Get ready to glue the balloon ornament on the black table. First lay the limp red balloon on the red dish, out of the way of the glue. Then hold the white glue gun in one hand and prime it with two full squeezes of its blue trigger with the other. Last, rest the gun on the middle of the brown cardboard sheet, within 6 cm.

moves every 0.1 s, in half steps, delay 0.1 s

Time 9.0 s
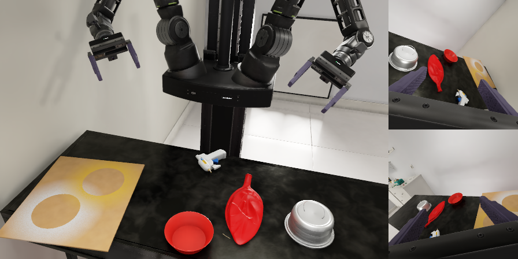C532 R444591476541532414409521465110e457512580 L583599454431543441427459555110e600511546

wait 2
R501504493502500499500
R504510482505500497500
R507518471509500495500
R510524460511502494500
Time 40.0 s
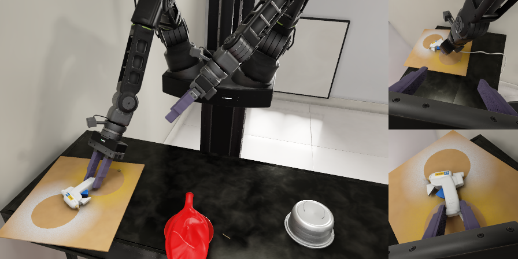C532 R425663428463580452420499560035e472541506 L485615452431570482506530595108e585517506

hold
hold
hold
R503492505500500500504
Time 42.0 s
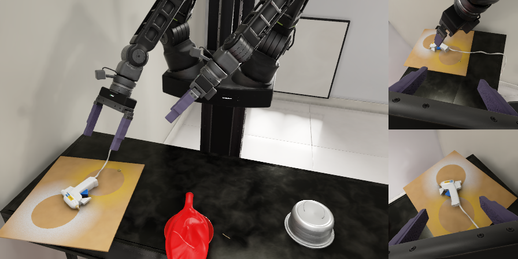C532 R433631439464579451420500560110e500525524 L485615452431570482506530595108e585517506

hold
hold
hold
hold
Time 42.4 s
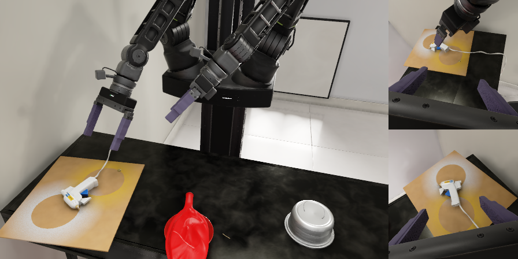C532 R433631439464579451420500560110e500525524 L485615452431570482506530595108e585517506

hold
hold
hold
hold
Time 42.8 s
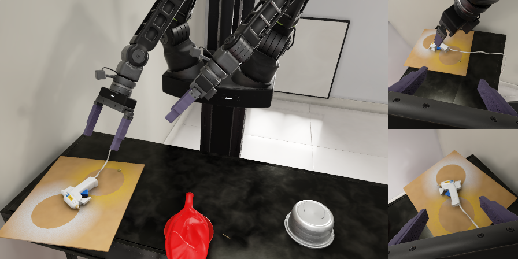C532 R433631439464579451420500560110e500525524 L485615452431570482506530595108e585517506

done
